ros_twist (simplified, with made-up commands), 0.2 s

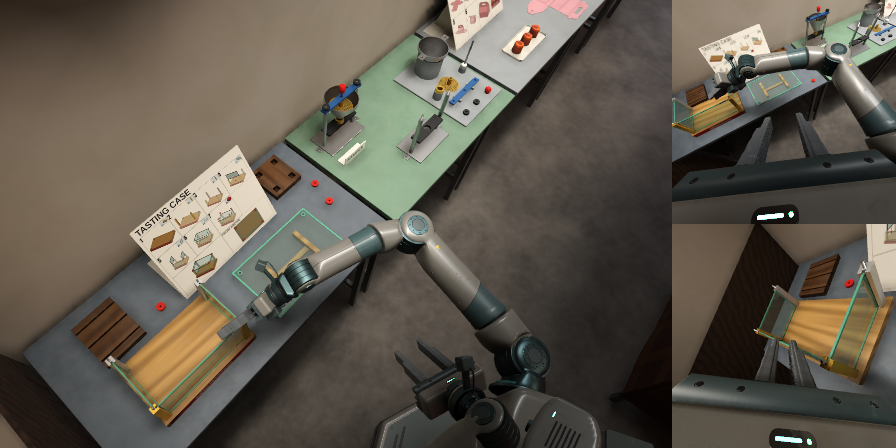R 825 -73 220, 59 64 -50, 1 -62 -78, 19. L 376 -111 454, 50 -50 -71, -71 -71 0, 45. Base. Camera 512 184 1437, 10 -48 -87, -95 -31 6

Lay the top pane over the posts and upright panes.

right_twist: {linear: {x: -0.069, y: -0.003, z: 0.066}, angular: {x: 0.90, y: -0.21, z: 0.13}}
right_gripper: {position: 0.019}
left_twist: {linear: {x: 0.000, y: -0.002, z: 0.000}, angular: {x: 0.00, y: 0.00, z: 0.00}}
left_gripper: {position: 0.045}
cmd_vel: {linear: {x: 0.000, y: 0.000}, angular: {z: 0.00}}
